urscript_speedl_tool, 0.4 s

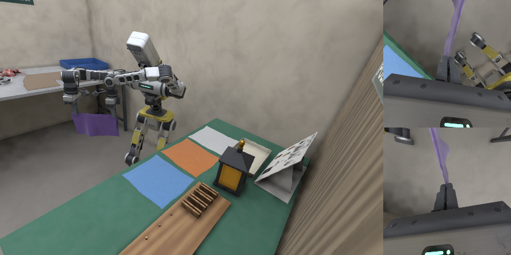R -600 559 992, 1 100 0, 9 0 -100, 2. L -393 558 1012, 0 100 0, -9 0 100, 3. Base. Camera 1596, 6 50 86, 99 -13 0

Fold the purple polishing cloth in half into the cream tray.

speedl(in_tool([0.001, 0.002, 0.000, 0.00, 0.00, 0.00]), a=5) # right
rq_move(255) # right
speedl(in_tool([-0.003, 0.000, 0.001, 0.00, 0.00, 0.00]), a=5) # left
rq_move(245) # left
set_base([-0.025, -0.001, 0.355])
